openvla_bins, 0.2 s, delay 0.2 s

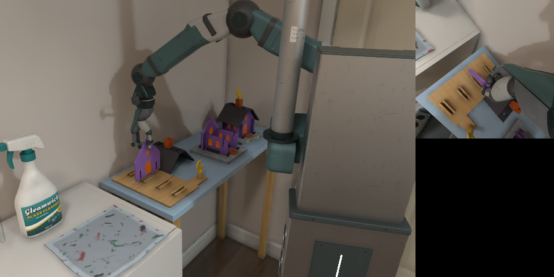R -184 28 1098, 52 85 7, -72 39 57, 0, tips 18 61 116, 23 69 93, 5 72 100. Base. Camera 582, 2 -92 -40

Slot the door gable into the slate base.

150 106 136 128 128 128 1 128 128 128 128 128 128 128 128 128 128 128 128
